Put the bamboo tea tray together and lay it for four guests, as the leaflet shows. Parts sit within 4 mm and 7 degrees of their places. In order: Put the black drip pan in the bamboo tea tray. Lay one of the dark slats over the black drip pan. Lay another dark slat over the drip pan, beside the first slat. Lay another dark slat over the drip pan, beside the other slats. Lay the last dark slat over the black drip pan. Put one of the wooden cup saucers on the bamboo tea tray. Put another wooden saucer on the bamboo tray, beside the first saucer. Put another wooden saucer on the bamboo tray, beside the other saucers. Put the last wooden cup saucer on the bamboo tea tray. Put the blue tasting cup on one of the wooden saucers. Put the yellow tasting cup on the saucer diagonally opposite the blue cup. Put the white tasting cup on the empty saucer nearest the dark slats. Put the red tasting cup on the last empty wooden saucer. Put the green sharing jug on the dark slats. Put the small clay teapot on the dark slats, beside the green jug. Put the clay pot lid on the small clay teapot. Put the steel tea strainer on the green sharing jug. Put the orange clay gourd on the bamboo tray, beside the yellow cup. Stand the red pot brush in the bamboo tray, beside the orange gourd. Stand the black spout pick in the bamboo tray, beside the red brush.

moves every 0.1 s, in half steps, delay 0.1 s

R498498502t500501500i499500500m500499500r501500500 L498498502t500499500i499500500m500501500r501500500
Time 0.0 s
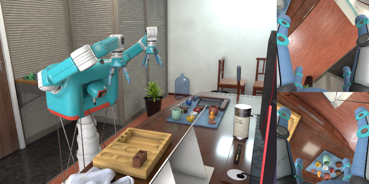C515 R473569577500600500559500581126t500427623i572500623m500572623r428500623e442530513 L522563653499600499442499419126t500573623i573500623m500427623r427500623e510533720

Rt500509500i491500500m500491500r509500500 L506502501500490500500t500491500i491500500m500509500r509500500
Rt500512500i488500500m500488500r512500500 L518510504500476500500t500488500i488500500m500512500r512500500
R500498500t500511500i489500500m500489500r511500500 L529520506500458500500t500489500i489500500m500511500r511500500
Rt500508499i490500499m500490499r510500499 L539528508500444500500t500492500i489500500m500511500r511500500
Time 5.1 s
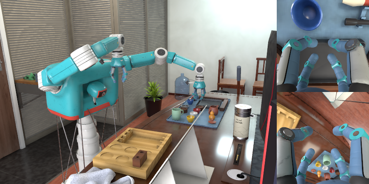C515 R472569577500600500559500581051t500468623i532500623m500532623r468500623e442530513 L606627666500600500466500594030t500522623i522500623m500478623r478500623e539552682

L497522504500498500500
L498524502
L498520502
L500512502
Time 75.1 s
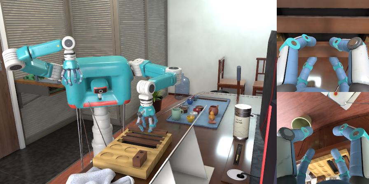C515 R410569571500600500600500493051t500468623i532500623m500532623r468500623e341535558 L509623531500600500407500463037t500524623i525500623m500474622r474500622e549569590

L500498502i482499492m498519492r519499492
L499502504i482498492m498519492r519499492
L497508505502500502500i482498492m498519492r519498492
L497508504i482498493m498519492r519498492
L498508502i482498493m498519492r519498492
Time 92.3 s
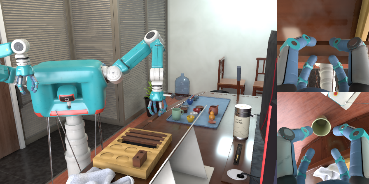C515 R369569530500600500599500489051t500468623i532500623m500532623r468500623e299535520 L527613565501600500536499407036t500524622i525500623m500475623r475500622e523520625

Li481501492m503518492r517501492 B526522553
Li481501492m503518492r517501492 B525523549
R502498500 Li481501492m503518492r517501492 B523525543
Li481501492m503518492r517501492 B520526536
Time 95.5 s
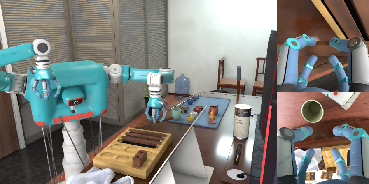C515 R399569508500600500598500521051t500468623i532500623m500532623r468500623e336534476 L518617537500600500460500408036t500524622i525500623m500475623r475500622e541576604

L448508404500560500500i481501492m503518492e479510390
L446508403498562500500i481501492m503518492e474494397
L446506405498562500500i481501492m503518492
L447506410500558500500i481501492m503518492
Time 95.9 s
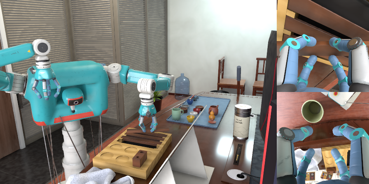C515 R399569508500600500598500521051t500468623i532500623m500532623r468500623e336534476 L507619516500600500423500436036t500524622i525500623m500475623r475500622e535577581

L451506419500552500500i481501492m504518492
L460508437498542500500i481501492m504518492r517501493
L477510465498524500500i481501492m504518492r517501493
L490510488498510500500i481501492m504518492r517501493
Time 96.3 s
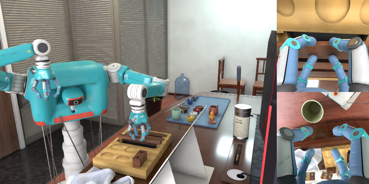C515 R399569507500600500598500521051t500468623i532500623m500532623r468500623e336534476 L499622502501600500407501462036t500524622i525500623m500475623r475500622e527578567

Li481501492m504518492r517501493
Li481501492m504518492r517501493
L500496502i481501492m504518492r517501493
Li481501492m504518492r517501493
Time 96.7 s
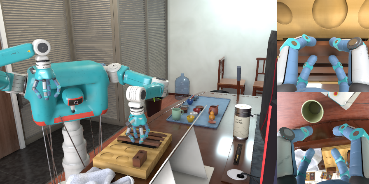C515 R399569508500600500598500521051t500468623i532500623m500532623r468500623e336534476 L498623501501600500407500463036t500524622i525500623m500475623r475500623e527579566

Li481501492m504518492r517501492
Li481501492m504518492r517501492
Li481501492m504518492r517501493
Li481501492m504518492r517501493
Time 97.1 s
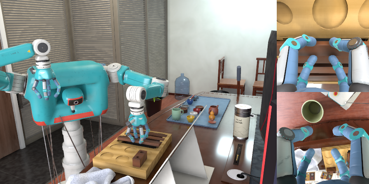C515 R399569508500600500598500521051t500468623i532500623m500532623r468500623e336534476 L498623501501600500407500463036t500524622i525500623m500475623r475500622e527579566

Li481501492m504518492r517501493
Li481501492m504518492r517501493
Li481501492m504518492r517501492
Li481501492m504518492r517501492
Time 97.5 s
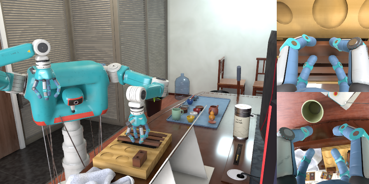C515 R399569508500600500598500521051t500468623i532500623m500532623r468500623e336534476 L498623501501600500407500463036t500524622i525500623m500475623r475500622e527579566

L495496505506500499500i481501492m504518492r517501492
L492496509511500496500i481501492m504518492r517501493e493490486
L492496509513500495500i481501492m504518492r517501493e491480482
L494496509513500495500i481501492m504518492r517501493e491480482
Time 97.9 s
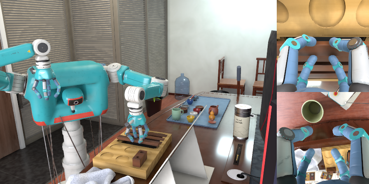C515 R399569507500600500598500521051t500468623i532500623m500532623r468500623e336535476 L497623503503600507407505464036t500524622i525500623m500475623r475500623e526577564

L494496507509500496500i481501492m504518492r517501492e493486486
Li481501492m504518492r517501492
Li481501492m504518492r517501492
Li481501492m504518492r517501493
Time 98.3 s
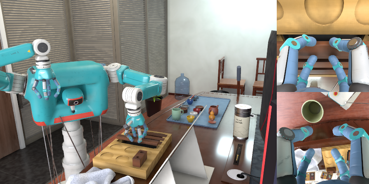C515 R399569508500600500598500521051t500468623i532500623m500532623r468500623e336535476 L497623504505599511407508464036t500524622i525500623m500475623r475500622e525575562

Li481501492m504518492r517501493
Li481501492m504518492r517501493
Li481501492m504518492r517501492
L500502502i481501492m504518492r517501492
L500506500t501489496i481501492m504518492r517501492
L498508500i481501492m504518492r517501493
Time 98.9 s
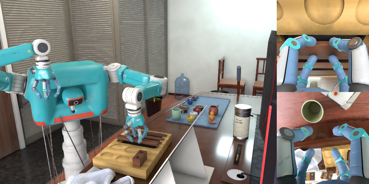C515 R399569508500600500598500521051t500468623i532500623m500532623r468500623e336535476 L497624503505599511407508464036t500524622i525500623m500475623r475500622e525575562

L498508502i481501492m504518492r517501492
L500510502t501488495i481501492m504518492r516501492
L500508502i481501492m504518492r516501492
L500506500i481501491m504518492r516501492
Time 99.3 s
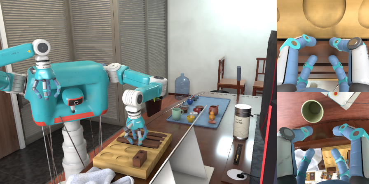C515 R399569508500600500598500521051t500468623i532500623m500532623r468500623e336535476 L497626503504599511407508464036t500524623i525500623m500475623r475500622e525577563

Li481501492m504518492r516501493
L500496502t500493497i488501496m503511496r510501496
Lt500499500i498500500m500502500r502500500
Lt500501500i501500500m500499500r499500500
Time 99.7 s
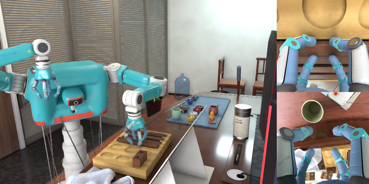C515 R399569507500600500598500521051t500468623i532500623m500532623r468500623e336535476 L497626503504599511407508464037t500525623i525500623m500475623r475500622e525577563

Lt500503500i503500500m500497500r497500500
Lt500504500i504500500m500496500r496500500
Lt500507500i508500500m500493500r493500500
Li509500500
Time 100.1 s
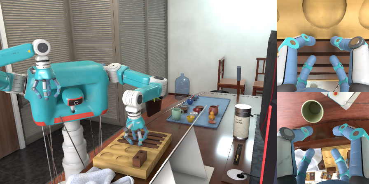C515 R399569508500600500598500521051t500468623i532500623m500532623r468500623e336535476 L497626503505599511407508464045t500529623i528500623m500471623r471500623e525577563

Lt500506500i509500500
Lt500504500
Lt500502500i505500500
hold
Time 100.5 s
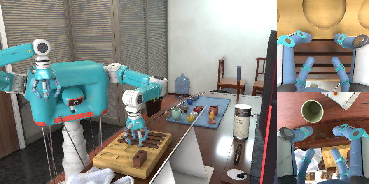C515 R399569508500600500598500521051t500468623i532500623m500532623r468500623e336535476 L497626503505599511407508464054t500534623i535500623m500467623r467500623e525577563

Lt500498500i498500500m500503499r503500499
Lt500494499i491500499m500509498r509500498
Lt500490498i485500497m500514496r514500496
Lt500501501i500500501m500497501r497500501
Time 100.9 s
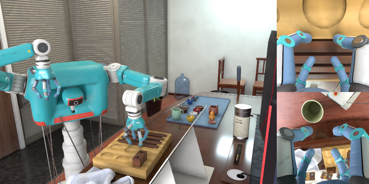C515 R399569508500600500598500521051t500468623i532500623m500532623r468500623e336535476 L497626503505599511407508464042t500529622i529500622m500474621r474500621e525577563

hold
L500488502i507500502
L503476507t500505501i504500501m500495501r495500501e507480506
L515470527t500507500i506500500m500493500r493500500e522476525
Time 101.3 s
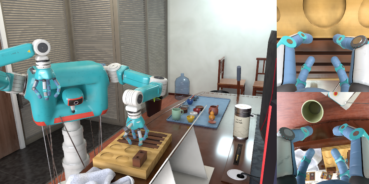C515 R399569507500600500598500521051t500468623i532500623m500532623r468500623e336535476 L497624504505599511407508464053t500533623i533500623m500467623r467500623e525575563

L529472551498498500500r494500500
L542480574498496502500t500504500
L552488588498496502500t500501500
L555490593498496502500i501500500
